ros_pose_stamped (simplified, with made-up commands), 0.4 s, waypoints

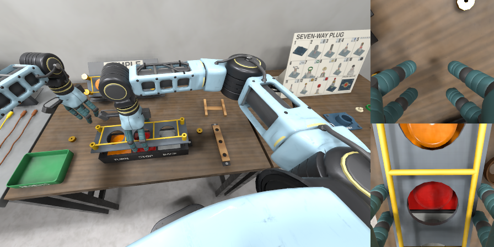R 427 5 105, -1 -1 -100, 95 -30 0, 97, tips 19 -56 132, 19 57 132, -19 57 132, -19 -56 132. L 619 186 87, 0 0 -100, 74 68 0, 34, tips 19 25 131, 19 -26 131, -19 -26 131, -19 25 131. Base. Camera 123 -30 525, 54 -24 -80, -41 -91 0
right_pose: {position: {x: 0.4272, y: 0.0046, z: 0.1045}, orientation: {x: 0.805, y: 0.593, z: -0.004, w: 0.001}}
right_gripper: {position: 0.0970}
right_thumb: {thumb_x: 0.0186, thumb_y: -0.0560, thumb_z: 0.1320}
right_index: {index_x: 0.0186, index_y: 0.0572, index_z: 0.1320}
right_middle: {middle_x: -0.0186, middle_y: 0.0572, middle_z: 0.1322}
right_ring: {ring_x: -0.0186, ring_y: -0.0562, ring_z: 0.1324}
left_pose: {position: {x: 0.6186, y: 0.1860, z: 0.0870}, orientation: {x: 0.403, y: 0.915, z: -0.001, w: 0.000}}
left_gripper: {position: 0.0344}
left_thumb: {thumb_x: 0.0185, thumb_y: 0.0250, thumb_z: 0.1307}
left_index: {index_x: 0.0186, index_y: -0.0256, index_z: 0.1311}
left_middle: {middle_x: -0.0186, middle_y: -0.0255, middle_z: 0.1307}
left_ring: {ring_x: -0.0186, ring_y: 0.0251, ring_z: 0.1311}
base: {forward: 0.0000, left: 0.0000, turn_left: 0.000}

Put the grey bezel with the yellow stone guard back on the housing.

right_pose: {position: {x: 0.4270, y: 0.0047, z: 0.0970}, orientation: {x: 0.809, y: 0.588, z: 0.001, w: -0.001}}
right_gripper: {position: 0.0830}
right_thumb: {thumb_x: 0.0186, thumb_y: -0.0220, thumb_z: 0.1319}
right_index: {index_x: 0.0186, index_y: 0.0028, index_z: 0.1267}
right_middle: {middle_x: -0.0186, middle_y: 0.0029, middle_z: 0.1269}
right_ring: {ring_x: -0.0186, ring_y: -0.0042, ring_z: 0.1274}
left_pose: {position: {x: 0.6183, y: 0.1865, z: 0.0871}, orientation: {x: 0.403, y: 0.915, z: 0.001, w: 0.001}}
left_gripper: {position: 0.0345}
left_thumb: {thumb_x: 0.0185, thumb_y: 0.0252, thumb_z: 0.1307}
left_index: {index_x: 0.0186, index_y: -0.0256, index_z: 0.1315}
left_middle: {middle_x: -0.0186, middle_y: -0.0259, middle_z: 0.1308}
left_ring: {ring_x: -0.0186, ring_y: 0.0255, ring_z: 0.1306}
base: {forward: 0.0000, left: -0.0002, turn_left: 0.000}
